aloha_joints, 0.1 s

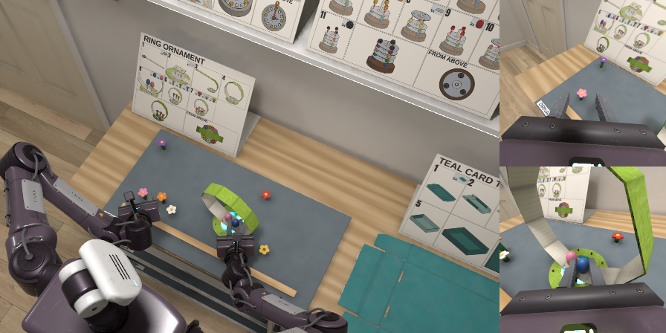R joints 55 38 -115 100 37 -33 -117, 515 -14 840, 80 45 -40, 49 -87 0, 23. L joints 85 50 -138 132 47 -106 -84, 423 257 938, 63 52 -57, 64 -77 0, 50. Torso joints 756. Base. Camera -43 -370 2398, 43 23 -87, 46 -89 -1
[1.478, 0.874, -2.417, 2.299, 0.828, -1.842, -1.465, 0.45, 0.953, 0.663, -2.002, 1.753, 0.647, -0.577, -2.051, 0.21, 0.756, 0.000, 0.000, 0.000]

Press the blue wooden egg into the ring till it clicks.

[1.478, 0.874, -2.418, 2.299, 0.828, -1.841, -1.464, 0.45, 0.995, 0.702, -2.017, 1.741, 0.566, -0.438, -2.019, 0.00, 0.756, 0.000, 0.000, 0.000]
